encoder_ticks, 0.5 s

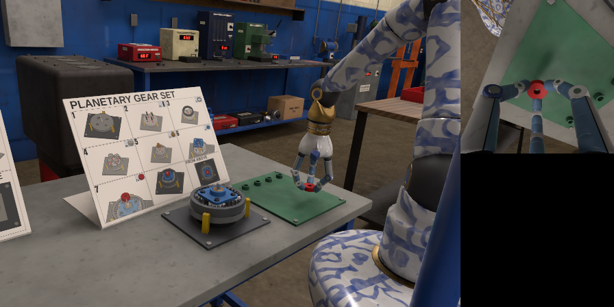R joints 46 23 45 124 -24 42 -3, 425 -42 47, 0 0 -100, 95 31 1, 26, tips 0 -21 146, 18 11 146, -19 10 146. Torso joints 505. Base. Camera -279 599 444, 83 -46 -33, -46 -89 7
2571,2313,2564,3457,1770,2523,2018,26,0,-21,146,18,11,146,-19,10,146,505,0,0,2048

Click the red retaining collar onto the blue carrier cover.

2403,2285,2632,3412,1807,2599,2211,11,0,7,129,-15,-9,120,16,-9,120,506,0,0,2048
